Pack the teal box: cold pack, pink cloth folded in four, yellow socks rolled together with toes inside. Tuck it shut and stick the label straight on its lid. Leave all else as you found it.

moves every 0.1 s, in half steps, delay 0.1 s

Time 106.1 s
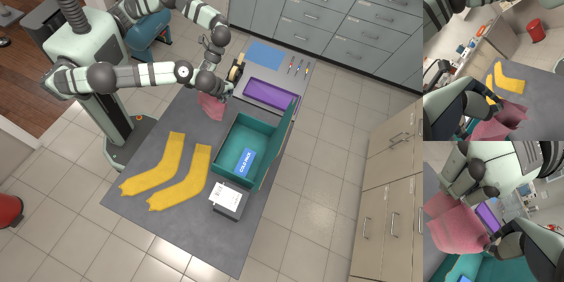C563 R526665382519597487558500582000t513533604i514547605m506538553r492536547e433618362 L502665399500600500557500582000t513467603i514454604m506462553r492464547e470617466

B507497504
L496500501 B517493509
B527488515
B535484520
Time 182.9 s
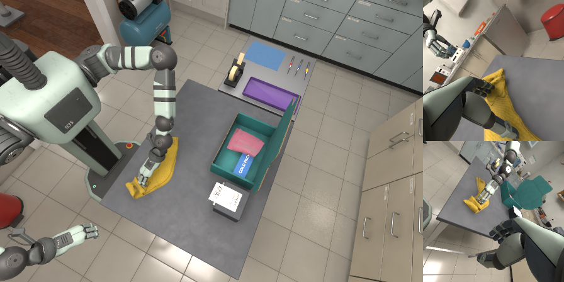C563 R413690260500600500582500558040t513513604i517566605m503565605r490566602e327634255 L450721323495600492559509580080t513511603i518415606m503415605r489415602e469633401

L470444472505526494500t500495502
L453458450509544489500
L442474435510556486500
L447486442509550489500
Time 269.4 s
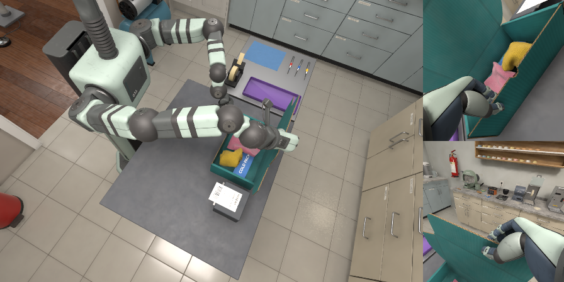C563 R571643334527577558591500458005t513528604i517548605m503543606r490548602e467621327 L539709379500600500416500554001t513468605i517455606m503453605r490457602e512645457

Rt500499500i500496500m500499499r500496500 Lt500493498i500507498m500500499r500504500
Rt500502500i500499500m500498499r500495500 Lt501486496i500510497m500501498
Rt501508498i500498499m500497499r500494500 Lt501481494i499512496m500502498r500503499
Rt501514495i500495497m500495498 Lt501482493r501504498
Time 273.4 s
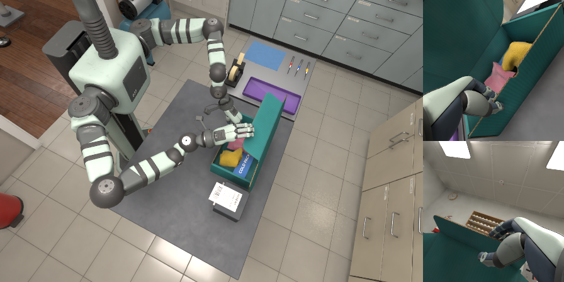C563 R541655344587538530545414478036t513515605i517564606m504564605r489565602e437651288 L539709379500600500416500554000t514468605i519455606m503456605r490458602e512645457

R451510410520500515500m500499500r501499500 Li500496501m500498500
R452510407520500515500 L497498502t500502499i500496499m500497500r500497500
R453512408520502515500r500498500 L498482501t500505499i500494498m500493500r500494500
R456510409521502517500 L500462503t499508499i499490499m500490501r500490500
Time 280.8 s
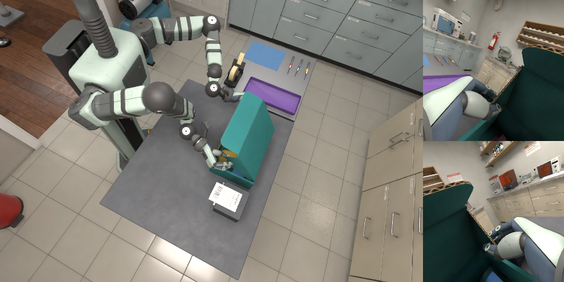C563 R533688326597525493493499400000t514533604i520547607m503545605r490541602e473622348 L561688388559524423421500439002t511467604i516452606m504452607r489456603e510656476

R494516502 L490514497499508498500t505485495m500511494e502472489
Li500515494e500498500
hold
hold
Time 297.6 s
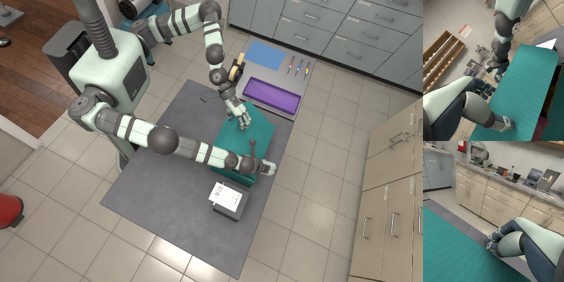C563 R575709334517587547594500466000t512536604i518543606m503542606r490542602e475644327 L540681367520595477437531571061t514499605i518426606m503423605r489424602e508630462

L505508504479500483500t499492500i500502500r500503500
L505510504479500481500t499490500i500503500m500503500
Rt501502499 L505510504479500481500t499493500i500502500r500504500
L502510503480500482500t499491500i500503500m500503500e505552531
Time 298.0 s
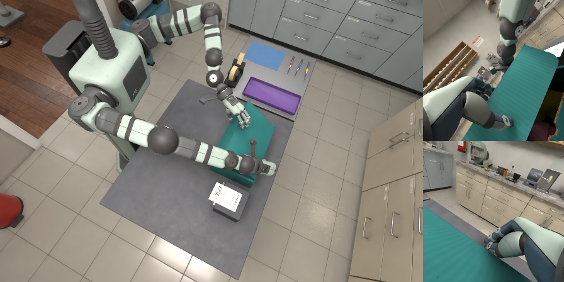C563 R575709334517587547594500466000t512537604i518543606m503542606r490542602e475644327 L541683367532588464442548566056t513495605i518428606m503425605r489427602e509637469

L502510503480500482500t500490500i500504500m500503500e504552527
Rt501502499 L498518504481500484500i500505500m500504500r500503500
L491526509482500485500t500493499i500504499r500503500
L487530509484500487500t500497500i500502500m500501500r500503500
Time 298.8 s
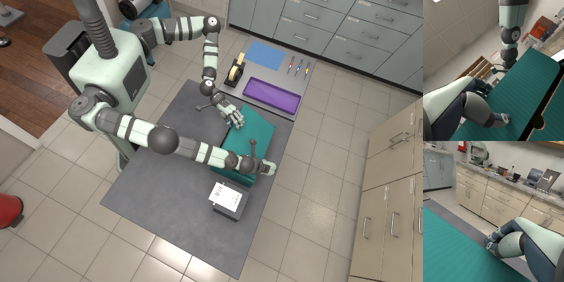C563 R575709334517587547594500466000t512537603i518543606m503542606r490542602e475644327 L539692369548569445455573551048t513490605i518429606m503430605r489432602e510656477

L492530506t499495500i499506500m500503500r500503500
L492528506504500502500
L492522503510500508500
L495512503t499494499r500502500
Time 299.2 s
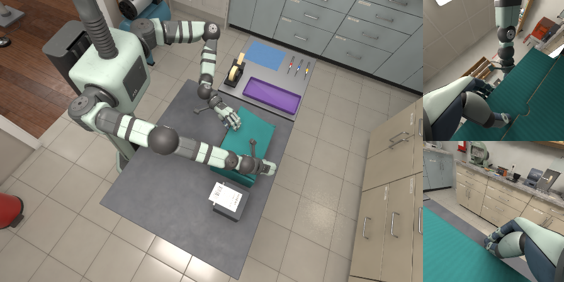C563 R575709334517587547594500466000t512536604i518543606m503542606r490542602e475644327 L537697370548568445455574551046t513489605i518430606m503431605r489434602e510662476

L497506502504500502500t500495499i500506499m500503500r500503500
Lt500495499i500507499m500504499r500504500e500508503
Lr500504500
Lm500503500r500501500
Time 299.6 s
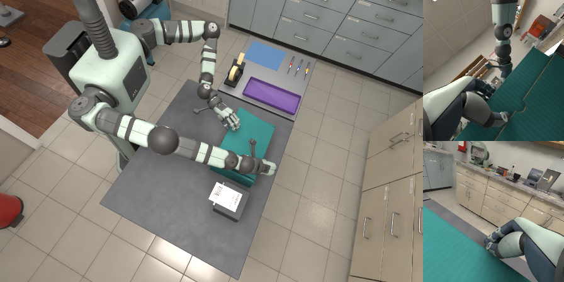C563 R575709335517587547594500466000t512536604i518543606m503542606r490542602e475644327 L537699370547570447453571552040t513486604i518433605m503434605r489437602e510661477

Lt499498500i500504500m500502500r500501500
L499498498501500502500t499499500i500502500m500501500
L496498498509502509500t500499500i500501500m500500499
L492496496519502516500t500499500i500499500
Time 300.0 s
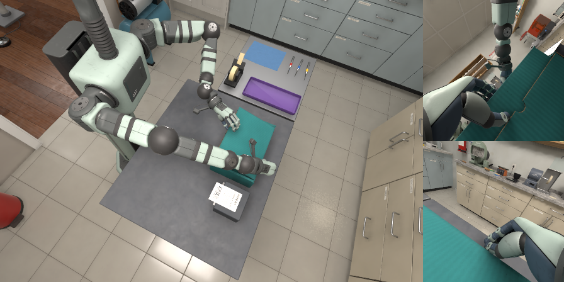C563 R575709335517587547594500466000t512536604i518543606m503542606r490542602e475644327 L537699370546571447452570553040t513487605i518434605m503435605r489438602e510661477

Re504508502 L489494495528502522500t501500500m500499500r500499500e503422480
L488494496531502527500r500499500e505414465
L490496497532500529500t500501500
Rt500503499 L492500499534498527500t500502500i500499500m500499500r500499500
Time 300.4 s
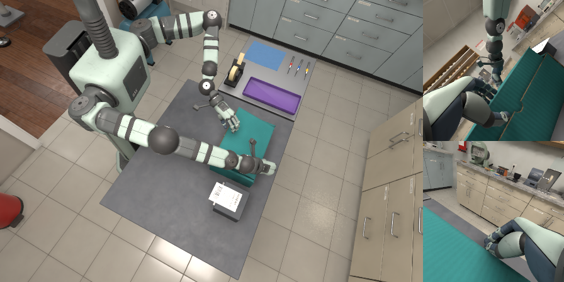C563 R575710335516587547594500467000t512536604i518543606m503541606r490542602e475644327 L535698370532587462443550565041t514487605i518432605m503433605r489437602e511647474

L492508499534500527500t500505500i500496500m500496500r500496500
L493514500534500527500t500502500i500499500m500499500r500498500
L494518502531500527500t500502500i500498500m500498500r500498500
L496516501526500523500
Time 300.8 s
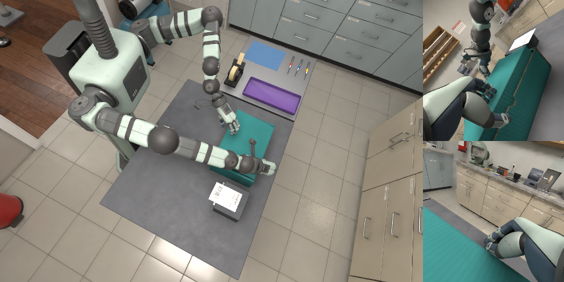C563 R575710335517587547594500466000t512536604i518543606m503541606r490542602e475644327 L533700370514598484436521573047t514490605i517429605m503430605r489435602e510637464

L496510501516500513500
Lm501501500
hold
L498500501500500500500i501502500
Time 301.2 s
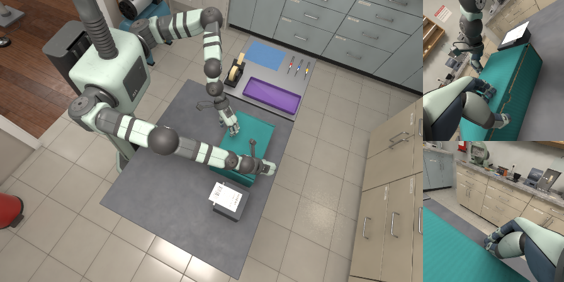C563 R575710335517587547594500466000t512536604i518543606m503541606r490542602e475644327 L532701371506600494434509575049t514490605i517428605m503429604r489434602e510634458

L498502501501500502500t499500500m500501501r500496500
L497506500506500505500t499498500m500500501
Ri499496499 L497508500511500509500t499500500i500503500m500502501
Rt501504499 L497510500514500512500
L497510500514500512500t500501500
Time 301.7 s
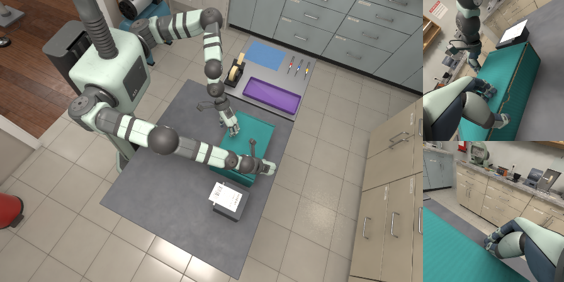C563 R575709335517587547594500466000t512536604i518543606m503541606r490542602e475644327 L532702371502600498434503575047t513489605i518430605m503429605r489431602e510634455

Rt501504499 L498506501510500508500m500503500
Rt501504499i500498499
L498500504
Rt501503499
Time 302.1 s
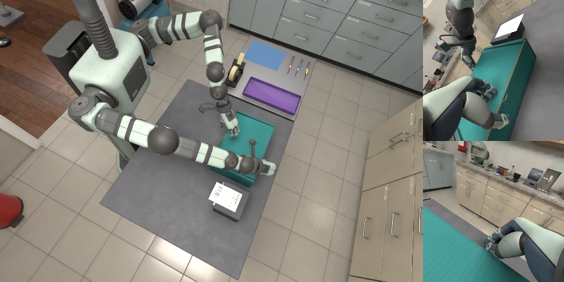C563 R575710334517587547594500466000t512535604i518542605m503541606r490542602e475644327 L532704370496600504434494575047t513490605i518431605m503431605r489430602e509633451

hold
Rt501503499
hold
Ri501500500
hold
Rt500503499
Rt500502499i500501500 Lm500499500
hold
hold
Rt500503499
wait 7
Rt500502499
hold
Lm500499500
hold
Rt500503499m500499499 Lm500498501
hold
hold
hold
hold
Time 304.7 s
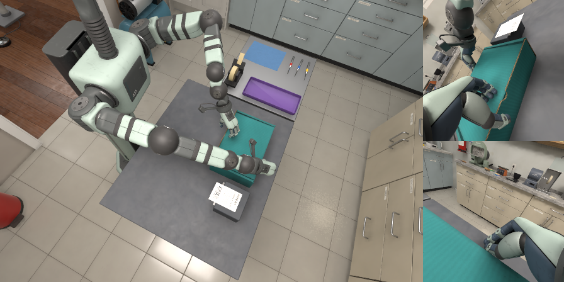C563 R575709335517587547594500466000t511535604i519541605m503541605r490542602e475644327 L532704371496600504434494575047t513490605i518431605m503431606r489430602e509633451

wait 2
R501484492 L494484502
R503468480499500498500t500502499r500501500 L492466506m500498500
R494450460494502492500t500498499i501506501m500504500r500505500 L489448515497502500500m500500499
R479442442488504486500t500490501i501512502m499512501r500508500 L486440529e493478539
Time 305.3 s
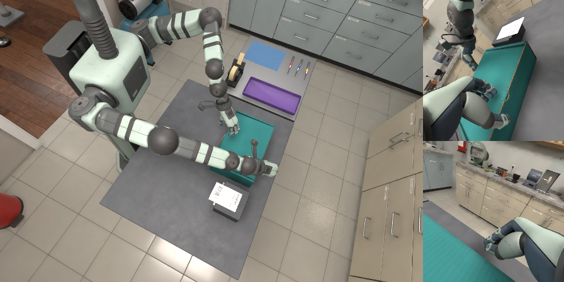C563 R576706332517587547594499466000t511534604i519541605m503541605r490542602e475644326 L531699371496600504434494575047t513490605i518431605m503429606r489430602e509631452

R463442430483508480500t500485500i501518501m500514501r500517501 L489446557495504496500m500501500e493486566
R453446426481508477500t500486501i500516500m501510500r500513500 L493456581494508495500e491494595
R448450426478508476500t501492500i499507498m501508500 L498464594491508494500e485504611
R447450425477508474500i499505499 L500468598491508494500
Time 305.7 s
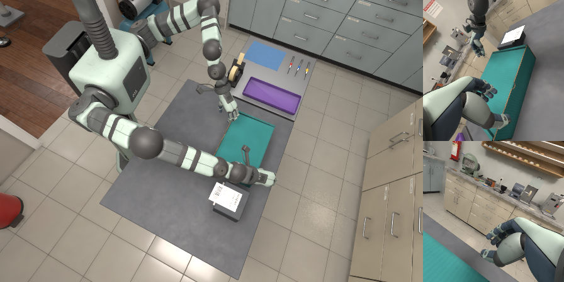C563 R569694316532588535591481463022t511521604i519557606m503555605r490558603e466630318 L530689384499600500437499578047t513490605i518431605m503430605r489430602e507627466

R438458429477504474500i499502499m500503500 L500470598491508494500
R425470438478502472500 L499470596491510494500
R410490458477496470500 L497470597493510493500
R399508481478490472500t500501500i500499500 L497470597493508493500
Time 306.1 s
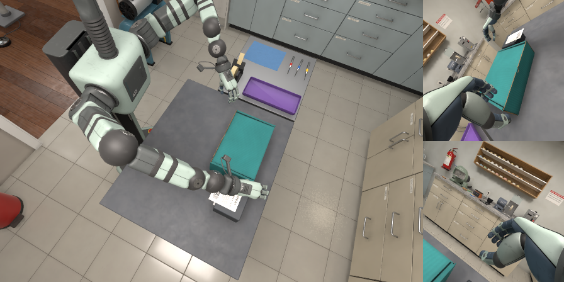C563 R555687301551584518584457465027t512519604i518559605m503558605r490559602e453620309 L530683405504600493442508581047t513490605i518431605m503430605r489430602e500629491

R394520496478486472500 L500472593491508494500
R394526502477486474500e439532445 L500474588491508494500
R393530504477484474500 L501480570494506495500
R393528504479484473500 L499486547
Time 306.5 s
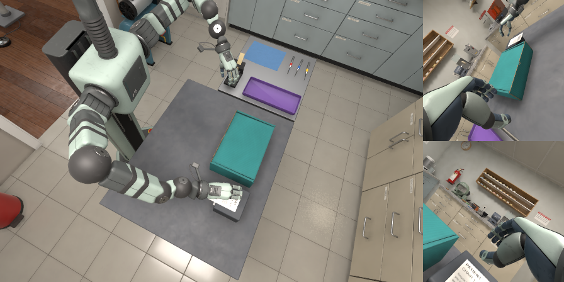C563 R533691300565575510576437482026t512520604i518558605m503558605r490559602e438621297 L531677424508599486448516584047t513490605i518431605m503430605r489430602e487636511

R395528500479484473500 L499492523499502498500
R400532500479486473500
R431544502482488478500e466580465
R461556503487492485500e480586475
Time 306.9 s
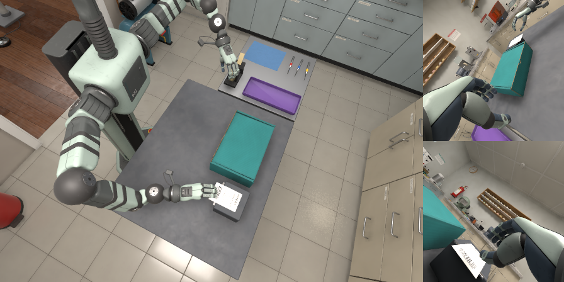C563 R512698300577564507564423500026t512520604i518558605m503558605r490559602e426634287 L531675428509598485449518584047t513490605i518431605m503430605r489430602e482640515

R490556502e495572486
R504544502e507554495
R507522503e506526498
R501508502 Le505504497
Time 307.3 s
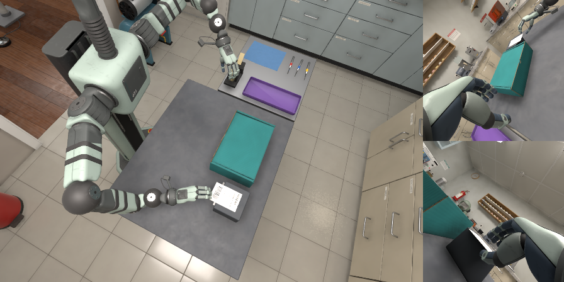C563 R511708301579560507560420505026t512520604i518558605m503558605r490559602e424649284 L531676428509598485449518584047t513490605i518431605m503430605r489430602e482639515

hold
hold
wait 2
R500498500 L499498498
R502498499499500498500
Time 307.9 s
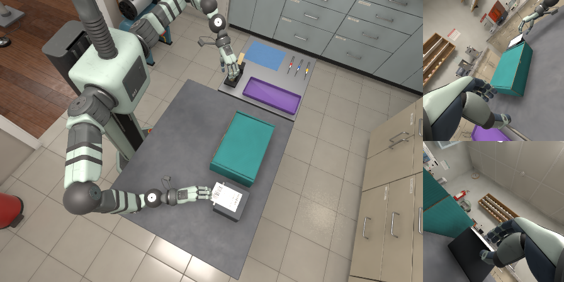C563 R511709301579560507560420505026t512520604i518558605m503558605r490559602e424650284 L531676428509598485449518584047t513490605i518431605m503430605r489430602e483640515

hold
hold
hold
R507498503
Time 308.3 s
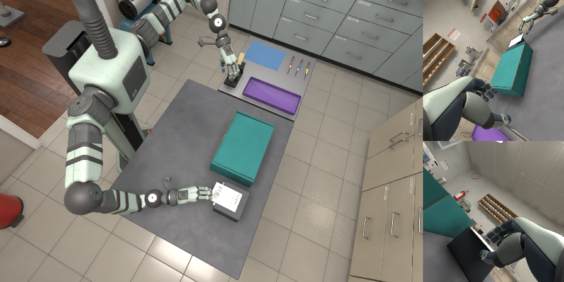C563 R511709301580560507560420505026t512520604i518558605m503558605r490559602e424650284 L531675428509598485449518584047t513490605i518431605m503430605r489430602e483640515

R520498503
R528500505
R532500504
R531498505
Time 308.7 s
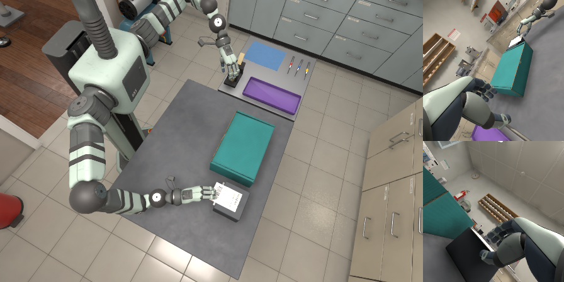C563 R516709301580560507560420505026t512520604i518558605m503558605r490559602e427650284 L531675428509598485449518584047t513490605i518431605m503430605r489430602e483640515

R523498506
R512498504
hold
hold
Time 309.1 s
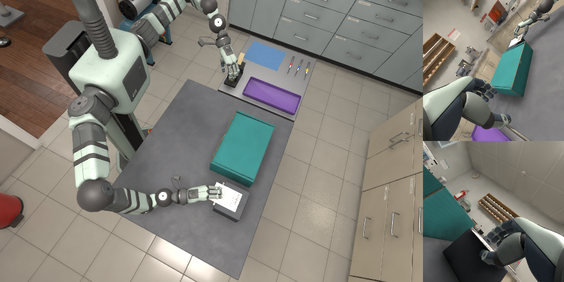C563 R521709302580560507560420505026t512520604i518558605m503558605r490559602e432651286 L531676428509598485449518584047t513490605i518431605m503430605r489430602e483640515

Ri500499500m500498500r500498500
Rt500504500i500496500m500495500r500494500
Ri500496500m500495500
Ri500495500m500495500r500494500
Rt500503500i500495500m500495500r500494500
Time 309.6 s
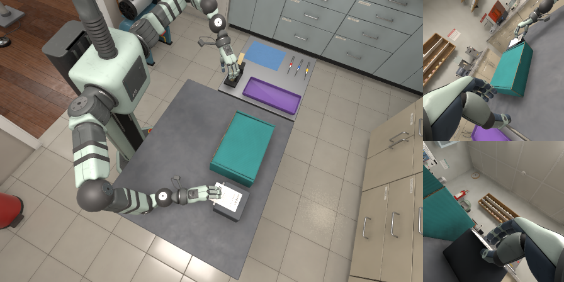C563 R521709302580560507560420505019t512523604i518555605m503554605r490554602e432651286 L531675428509598485449518584047t513490605i518431605m503430605r489430602e483640515

Rt500503500i500495500m500495500r500494500
Rt500503500i500495500m500494500r500494500
Rt500503500i500495500m500494500r500494500
Rt500504500i500495500m500494500r500495500
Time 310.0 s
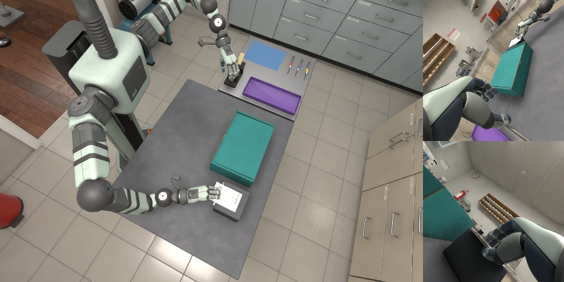C563 R521709302580560507560420505010t513526604i518549605m503547606r490546603e432651286 L531675428509598485449518584047t513490605i518431605m503430605r489430602e483640515

Rt500504500i500495500m500495499
Rt500504501i500495500m500499500
Rt500502499i500498499m500498499r500497499
Rt501507497i499496497m500497498r500496500
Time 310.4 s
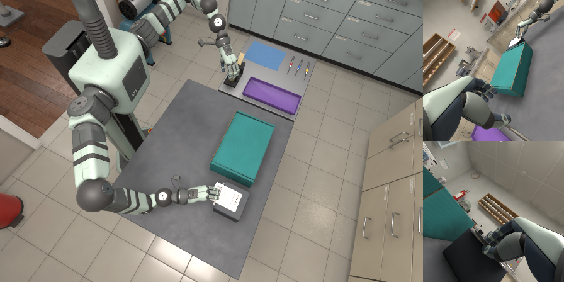C563 R520709302580560507560420505004t512528605i518545606m503544606r490542603e432651286 L531675428509598485449518584047t513490605i518431605m503430605r489430602e483640515

Rt502512495i499492496m500495497
Rt502512496r500497499
Ri499492496m501495498r501496498
R497498502t501510497
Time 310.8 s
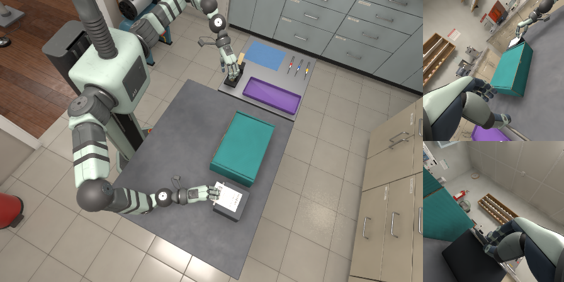C563 R521708302580560507559420505000t513532603i518544605m503543605r489540603e432651286 L531676428509598485449518584047t513490605i518431605m503430605r489430602e483640515

R494486502501496502500t501509497i499491496
R492472503501492502500i500492497
R491458504500488500500t501509497
R490448502500486500500
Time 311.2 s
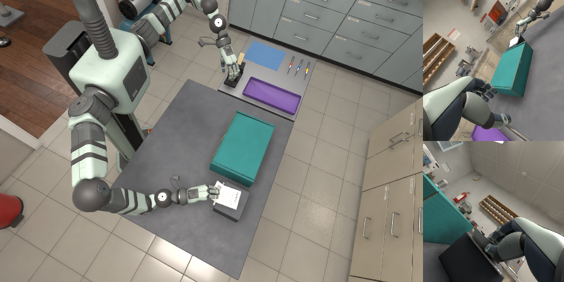C563 R520705302579560510560420507000t513533603i518542604m504542605r490537601e430648285 L531676428509598485449518584047t513490605i518431605m503430605r489430602e483640515

R491438501498480501500m500496498
R492430503500474503500t501509497r500501500
R491426504500470503500
R493426507500470503500
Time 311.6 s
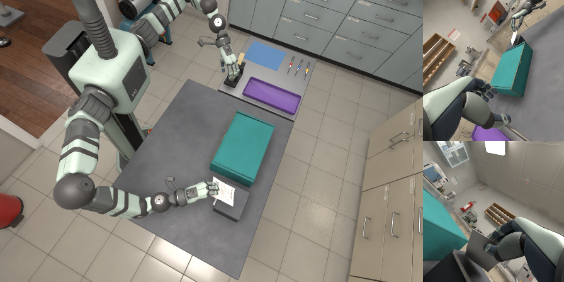C563 R518692303576561522559421517000t513533603i518542604m504542605r490537601e424639285 L531675428509598485449518584047t513490605i518431605m503430605r489430602e483640515

R504432524500476500500
R517442545499484498500
R533466567501500494500
R545488585501512492500
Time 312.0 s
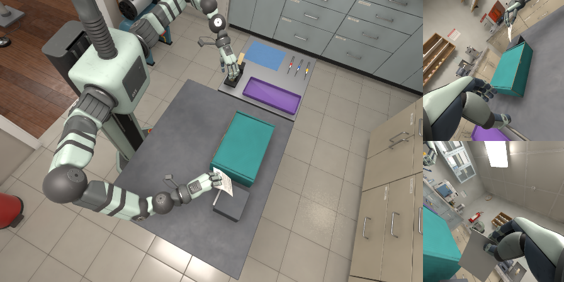C563 R520679309572561532556421526000t513533603i518542604m504542605r490537601e422630288 L531675428509598485449518584047t513490605i518431605m503430605r489430602e483640515

R550504592503518490500
R552506591503520490500
R552506591503522490500
R552506591503522490500
